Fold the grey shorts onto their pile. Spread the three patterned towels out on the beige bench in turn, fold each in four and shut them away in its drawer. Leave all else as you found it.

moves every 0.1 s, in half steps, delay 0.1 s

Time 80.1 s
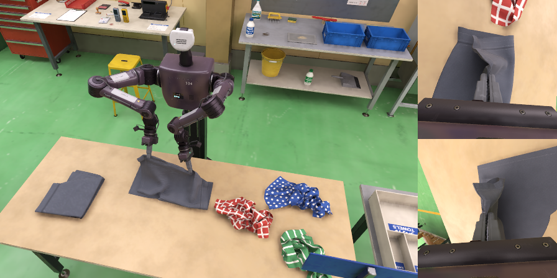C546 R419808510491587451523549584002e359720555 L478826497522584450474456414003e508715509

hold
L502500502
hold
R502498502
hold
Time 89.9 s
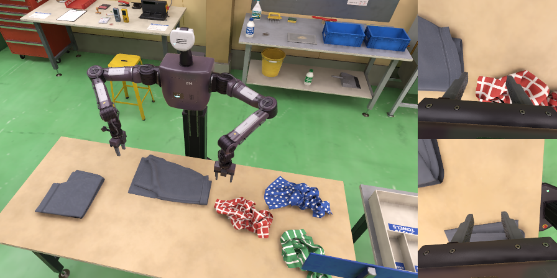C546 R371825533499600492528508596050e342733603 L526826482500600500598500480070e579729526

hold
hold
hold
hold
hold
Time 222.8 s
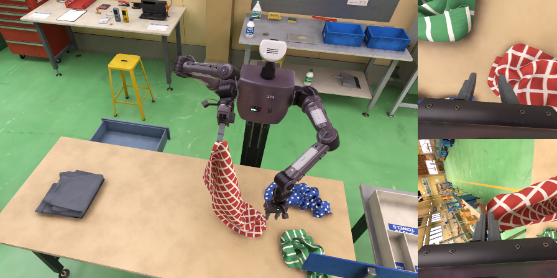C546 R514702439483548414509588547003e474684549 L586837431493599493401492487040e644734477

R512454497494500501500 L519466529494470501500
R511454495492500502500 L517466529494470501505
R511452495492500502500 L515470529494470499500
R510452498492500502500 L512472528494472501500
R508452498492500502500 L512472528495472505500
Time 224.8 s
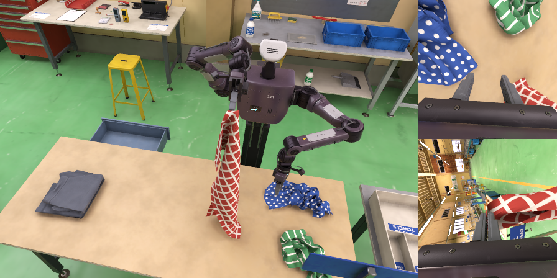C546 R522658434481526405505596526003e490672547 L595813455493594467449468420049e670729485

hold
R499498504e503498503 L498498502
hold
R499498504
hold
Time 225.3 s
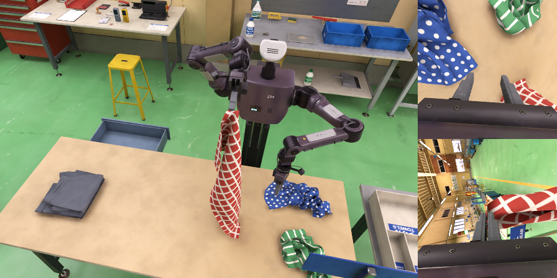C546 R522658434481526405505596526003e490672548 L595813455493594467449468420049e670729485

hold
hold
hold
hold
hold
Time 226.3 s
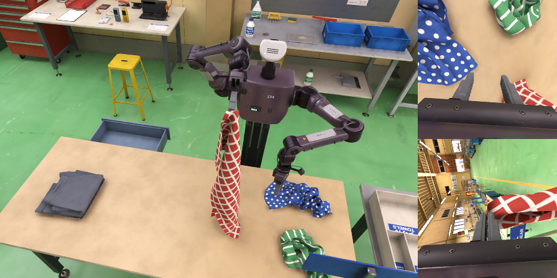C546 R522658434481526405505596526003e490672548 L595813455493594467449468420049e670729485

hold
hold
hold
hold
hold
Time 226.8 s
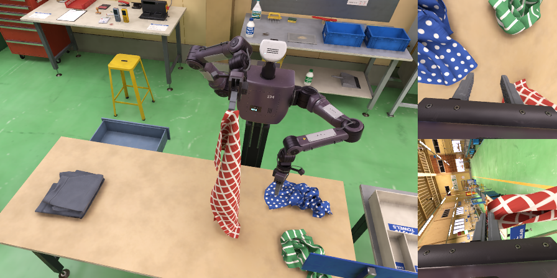C546 R521658434481526405505596526003e490672548 L595813455493594467449468420049e670729485

hold
hold
hold
hold
hold
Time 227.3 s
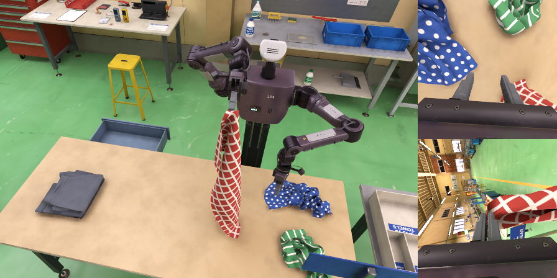C546 R522658434481526405505596526003e490672548 L595813455493594467449468420049e670729485

hold
hold
hold
hold
hold
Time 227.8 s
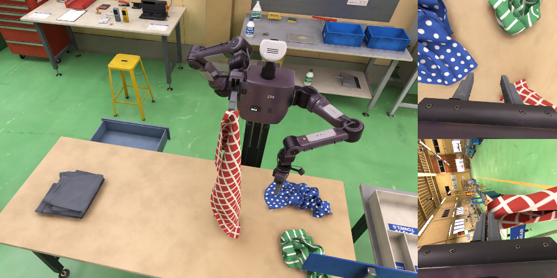C546 R522658434481526405505596526003e490672548 L595813455493594467449468420049e670729485

hold
hold
hold
hold
hold
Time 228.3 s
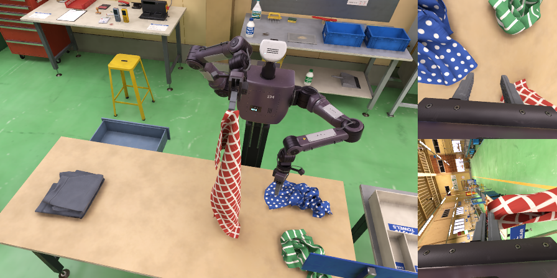C546 R522658434481526405505596526003e490672548 L595813455493594467449468420049e670729485

hold
hold
hold
hold
hold
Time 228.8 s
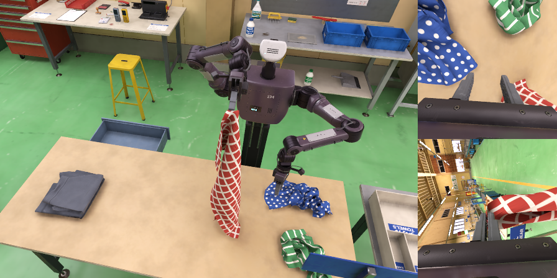C546 R522658434481526405505596526003e490672548 L595813455493594467449468420049e670729485

hold
hold
hold
hold
hold
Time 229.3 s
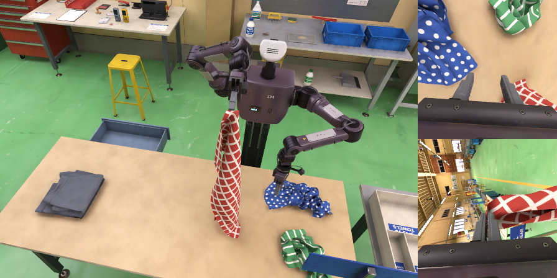C546 R522658434481526405505596526003e490672548 L595813455493594467449468420049e670729485

hold
hold
hold
hold
hold
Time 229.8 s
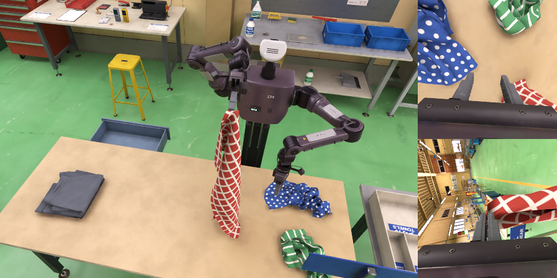C546 R522658434481526405505596526003e490672548 L595813455493594467449468420049e670729485

hold
hold
hold
hold
hold
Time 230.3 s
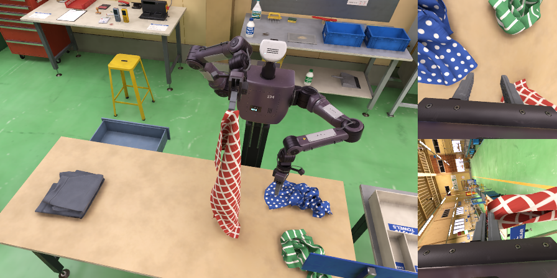C546 R522658434481526405505596526003e490672548 L595813455493594467449468420049e670729485

hold
hold
hold
hold
hold
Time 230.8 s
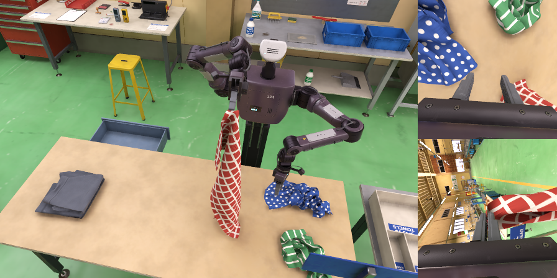C546 R522658434481526405505596526003e490672548 L595813455493594467449468420049e670729485

hold
R506512490 L481506515500490502500
R512526479502500500500 L463514527501482506500
R510534473504500499500 L456518531502480508500e452502478
R512532471 L457516528500478508497e448492479
R514532472502500500500 L459514528500478508500e449496481
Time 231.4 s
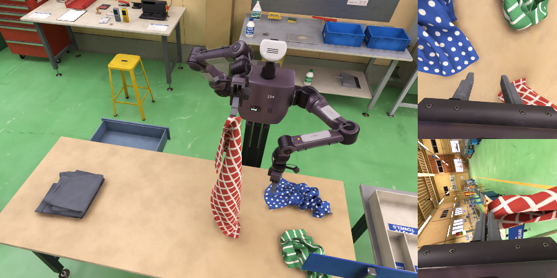C546 R524664429481528406505596528003e492673544 L587817459493594467461467414049e661729481

R515532474504500499500 L461514529502478508500e451504484
R517532474 L461514529502480508500e449504485
R516532472502500500500 L461514525502480508500e448494489
R516534470504500499500 L462512523502478508500
R515536468504500499500 L462510523502478508500
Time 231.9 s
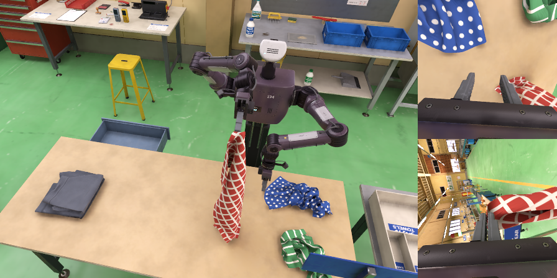C546 R528674420481531407506595531003e496676537 L576821466493594466482465408046e647729477

R517536467504500499500 L462510523502480508500e452500495
R519536467504500499500 L464512522502480508500e450488497
R519536467504500499500 L464510522502480508500
R519538465504500499500 L466508522502480508500
R520540463504500499500 L468508520502478508500
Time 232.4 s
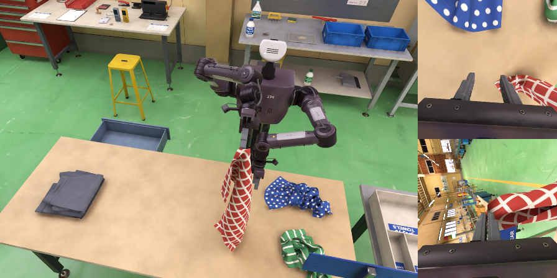C546 R532683410481535408507594534003e500678530 L567824471493594466502466406046e636729476

R521536467504500499500 L469508515501480506500e457504501
R513520483 L482504512501488504500e472492502
R504504499 Le496500501
R501496506 L499498504
hold
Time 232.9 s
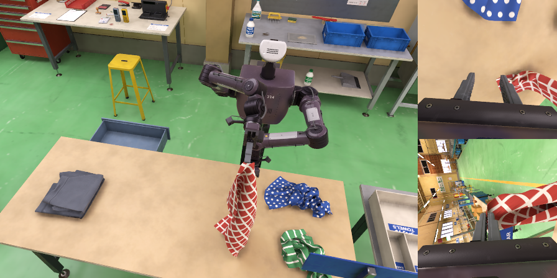C546 R535691403481538409508593537003e506681525 L560826474493594467516468407046e628730477

hold
hold
hold
hold
hold
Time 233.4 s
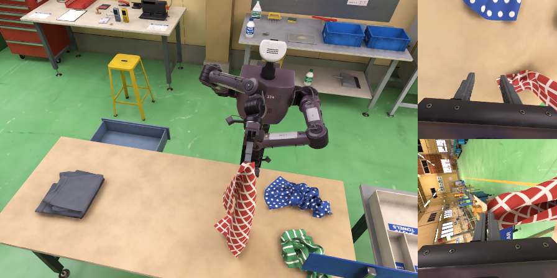C546 R536691403481538409507593537003e506681525 L560826474493594467516468407046e629730477

hold
hold
hold
hold
hold
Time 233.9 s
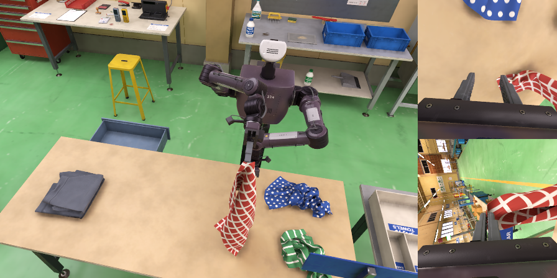C546 R536691403481538409507593537003e506681525 L560826474493594467516468407046e629730477

hold
hold
hold
hold
hold
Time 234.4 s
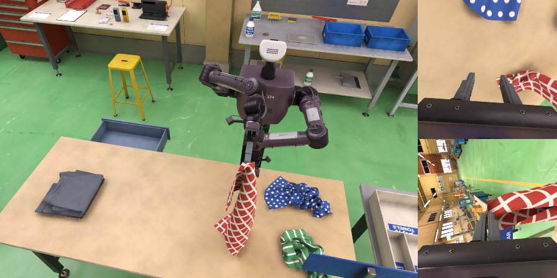C546 R536691403481538409507593537003e506681525 L560826474493594467516468407046e629730477

hold
hold
hold
hold
hold
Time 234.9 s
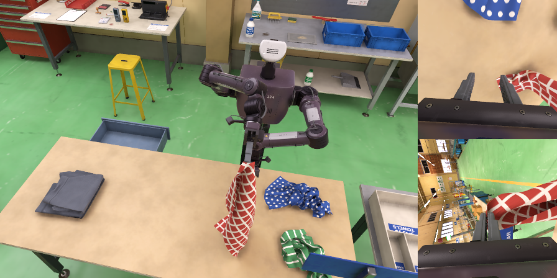C546 R536691403481538409507593537003e506681525 L560826474493594467516468407046e629730477

hold
hold
hold
hold
hold
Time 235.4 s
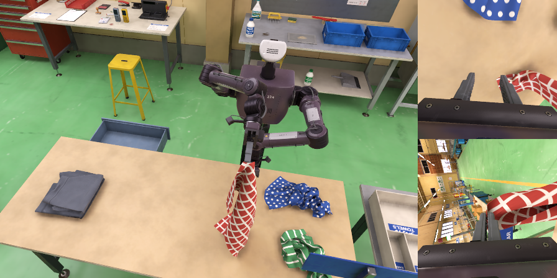C546 R536691403481538409507593537003e506681525 L560826474493594467516468407046e629730477

hold
hold
hold
hold
hold
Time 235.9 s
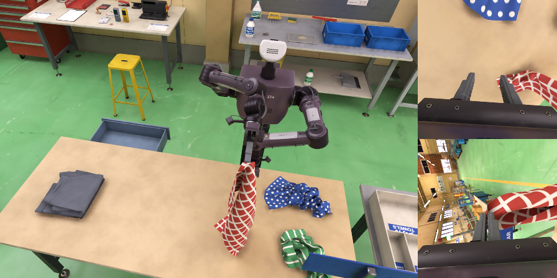C546 R536691403481538409507593537003e506681525 L560826474493594467516468407046e629730477

hold
hold
hold
hold
hold
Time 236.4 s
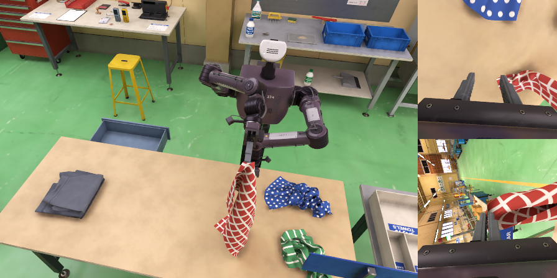C546 R536691403481538409507593537003e506681525 L560826474493594467516468407046e629730477

hold
hold
hold
hold
hold
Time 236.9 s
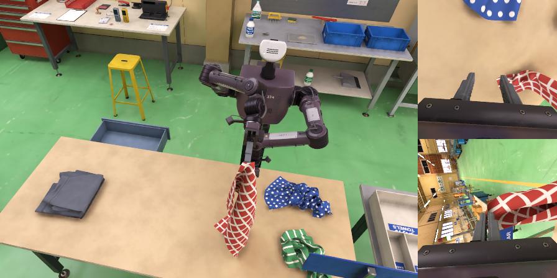C546 R536691403481538409507593537003e506681525 L560826474493594467516468407046e629730477

hold
hold
hold
R503498505 B501499500
R506498507 B502497500
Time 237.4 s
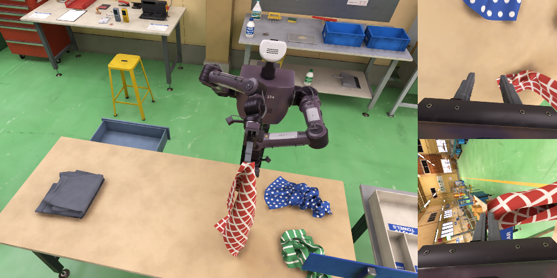C546 R536691403481538409507593537003e506681525 L560826474493594467516468407046e629730477

R508500508 B503496500
R508500510 B504495501
R511498512 B505494501
R515498513 B506493501
R515498513 B507493500
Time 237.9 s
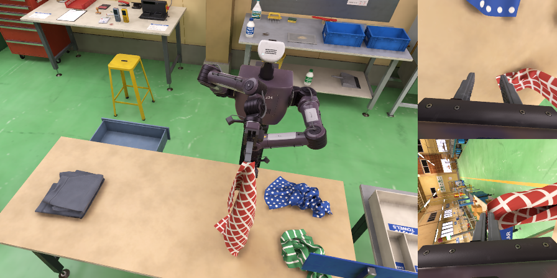C546 R536691403482538409507593537003e504681524 L558826473493594467516468407046e626730475

R518498515 B508492500
R520498516 B508491501
R522500518 B509490502
R521498520 B510490501
R523498520 B510489501
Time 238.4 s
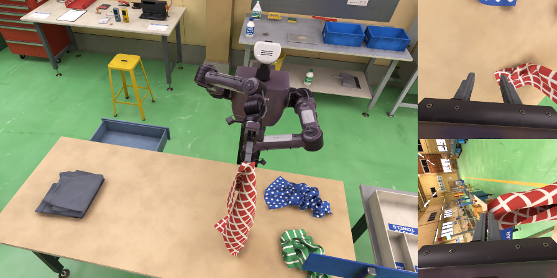C546 R536691403482538409507593537003e499679520 L552826469493594467517468407046e620730471

R524500517 B510489501
R525498519500502500500e518492500 B510489501
R525496521e519492502 B511488501
R527498521e516496501 B511488501
R525500519 B511488501
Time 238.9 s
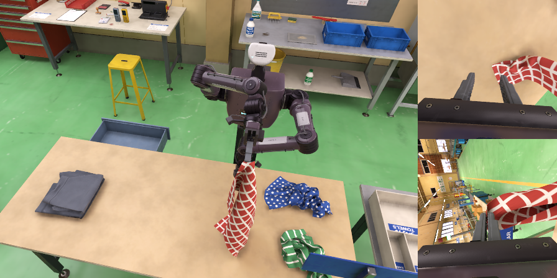C546 R536690403481538409507593537003e496677517 L546826465493594466517468407046e614730468

R523500520 B511488501
R525498521 B511488501
R525498519 B510488501
R525498519 B510489501
R523498520 L501498504 B510489501
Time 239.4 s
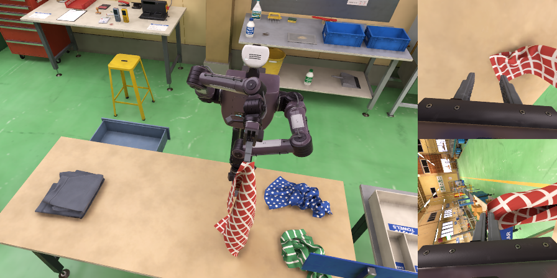C546 R535691403482538409507593537003e491676512 L538826460494594467517468407046e605730463

R522498518500502500500 B510490501
R522500516 B509490501
R520498516 B508491501
R518498517 B507492501
R515496515 B507493501
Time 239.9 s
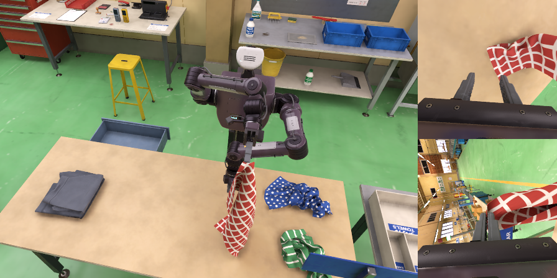C546 R535691403481538409508593537003e490675509 L532826457494594467518468407046e600730460

R513498514 B506494501
R512500510 B505494501
R510500508 B504495500
R508498509 B503496500
R504498507 B502498500
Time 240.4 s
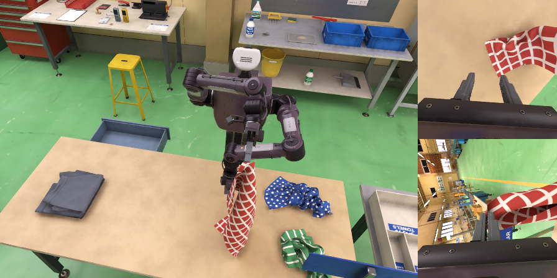C546 R535691403482538409507593537003e488675507 L528826454494594466518468407046e596730458

hold
R503498505
hold
R501498504
hold
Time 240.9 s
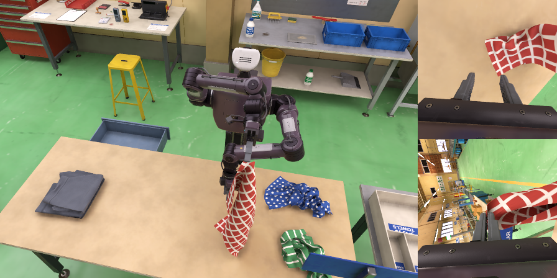C546 R536691404482538409507593537003e488675506 L528826454494594466518468407046e596730458

hold
hold
hold
hold
hold
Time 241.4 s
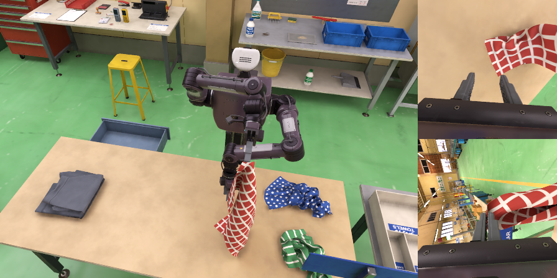C546 R536691404482538409507593537003e488675506 L528826454494594466518468407046e596730458

hold
hold
hold
L492500502504512497500
L484500499507524493497
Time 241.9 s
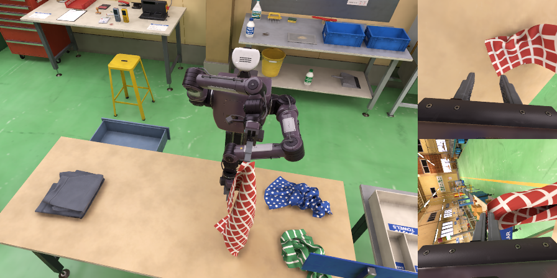C546 R536691404482538409507593537003e488675506 L528826454494594466518468407046e596730458

L483502497507528493500
L485504495507528493500
L486504491509528492500
L486504491509528492500
L487506488507528493500
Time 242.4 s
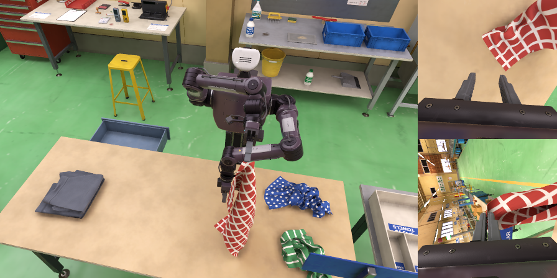C546 R535691404482538409507593537003e488675506 L524827452493597475492475404043e594730458

L487508488507528493500
L489510486509528492500
L491510484509528492500
L490512482507528494500e480498502
Re501504496 L490512482507528494500
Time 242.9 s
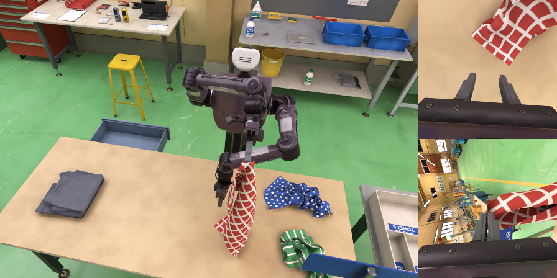C546 R535691404482538409507593537003e488675507 L521830448495599485464484408043e591730458

L492514481507528493500e471504506
L494516481507526493500e469502506
L492516473507524494500
L494528473507524496500
L498536470506522499500
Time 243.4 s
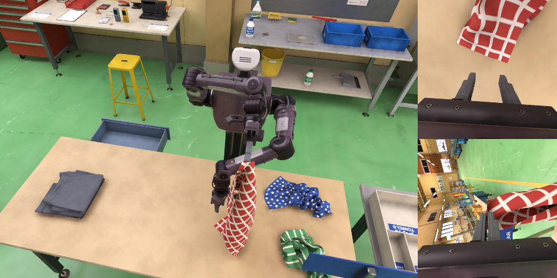C546 R535691404482538409507593537003e488674506 L518835441499600494439494421043e582731460

L501544465506522499500
L504550460507522496500
L505550462505520497500
L501528477502514500500
L501506496
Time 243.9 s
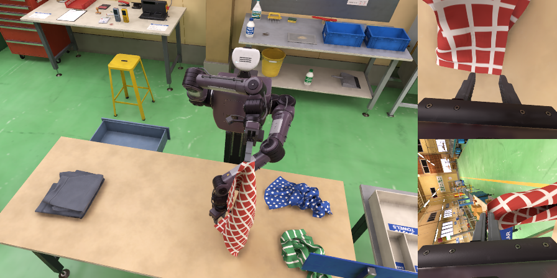C546 R535691403482538409507593537003e488674506 L518847431500600500425500434043e575739463

hold
hold
hold
hold
hold
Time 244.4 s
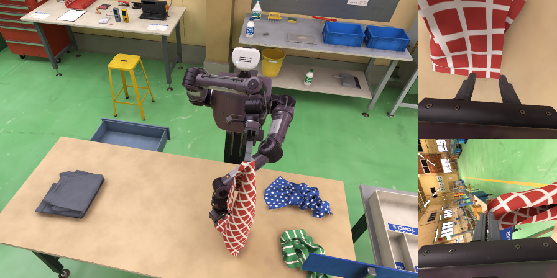C546 R536691404482538409507593537003e488674506 L518848430500600500423500436043e574740463

hold
hold
hold
hold
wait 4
L500500502
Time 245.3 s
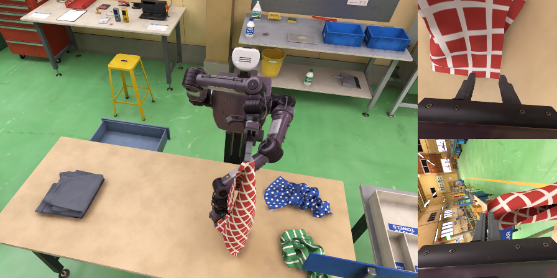C546 R535691404482538409507593537003e488674506 L518848430500600500424500436043e574740463

L502510502500498500500
L504520501500496500500
L504522501500494500500
L503518504500494500500e495528507
L502514502
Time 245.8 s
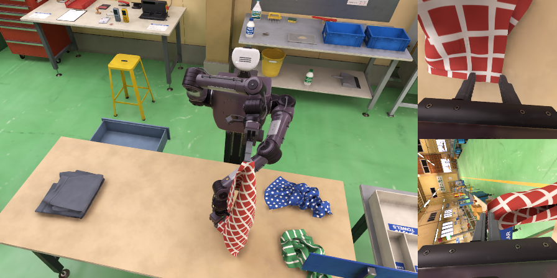C546 R535691404482538409507593537003e488674506 L519852430500600500426500433043e573743464

L503512504
L501508504
L501506504
L500504502500500500497
hold
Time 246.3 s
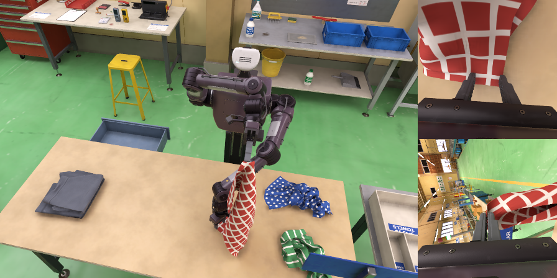C546 R536691404482538409507593537003e488674506 L519855430500600500426500432043e573746465

hold
L503504504500500500509
hold
hold
hold
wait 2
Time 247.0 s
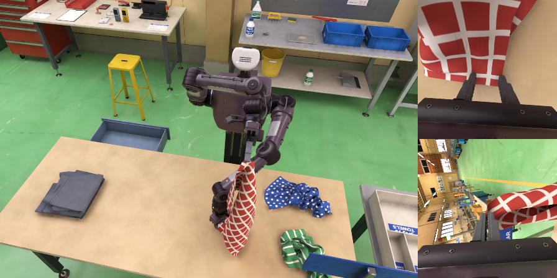C546 R535691404482538409507593537003e488675506 L519855430500600500426500432042e573746465

hold
hold
L503504504500500500490
hold
hold
hold
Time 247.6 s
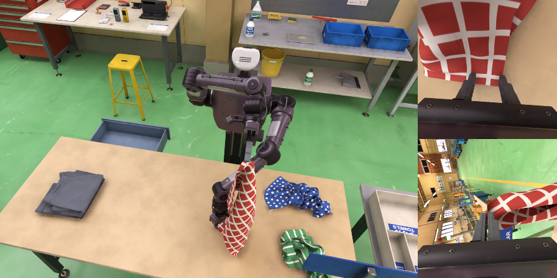C546 R535691404482538409507593537003e488675506 L519855430500600500426500432033e573746465

L503504504500500500497
hold
hold
hold
L503504504500500500490
L503504504500500500490
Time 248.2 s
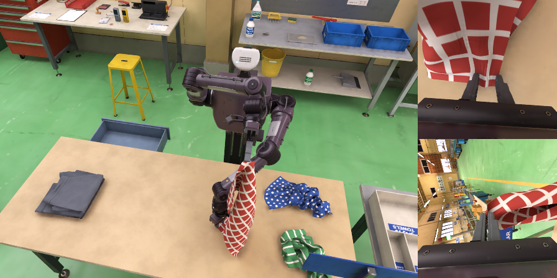C546 R535691404482538409507593537003e488675506 L519855430500600500426500432023e573746465

hold
hold
L501504504500500500490
hold
hold
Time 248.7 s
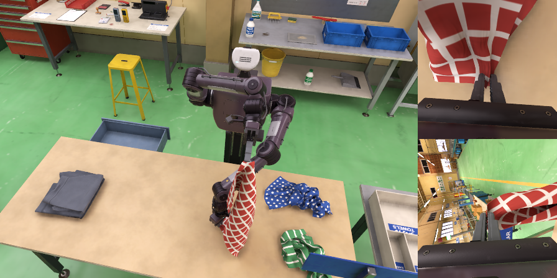C546 R536691404482538409507593537003e488675506 L519855430500600500426500432010e573746465

hold
L503504504500500500495
L503504504500500500495
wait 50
R473504508e478494513 L507468505500506500500
R448510513502500500500e457482529 L512434508500514500500
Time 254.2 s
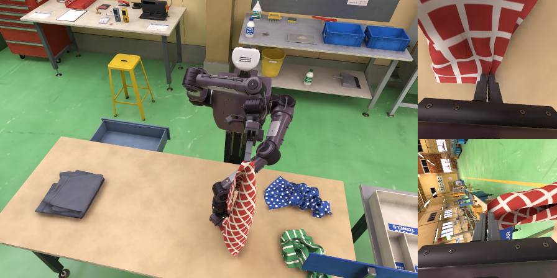C546 R535691404482538409507593537003e486674508 L519854430500600500426500433003e574744463

R437512519e449484531 L514418507500516500500
R437512523e445494521 L514418509500516500500
R437514521502500500500e442504514 L516422507500516500500
R440516518 L515428505500516500500
R442518518502500500500 L519434504502516498500
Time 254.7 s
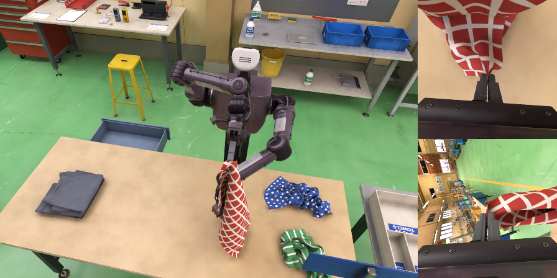C546 R519694408482539410508592538003e473671514 L522835431499600500417499444003e583731460

R443520522504500499500 L520436506500516498500
R444520526 L522440506496522499500
R446520527502500500500 L523444503491528498500
R447522529504500499500e453514522 L525446503489530496500
R447524529 L525446503489530496500
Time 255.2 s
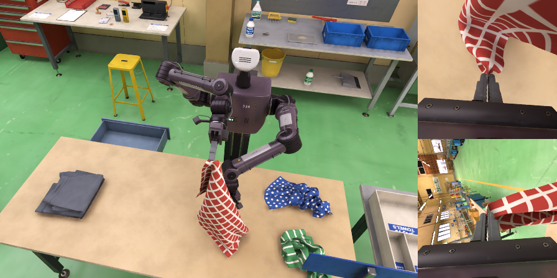C546 R503700413482541411508591540003e457675519 L528818431501600496408499461003e591718459

R447524529504502499500 L527448503489532496500
R449526531504502499500 L529450500489532496500
R451528530504500499500 L529452500489530496500e527458513
R450528533504500499500 L529454502489530498500e529460514
R450528535504500499500 L531456502489530498500e534464516
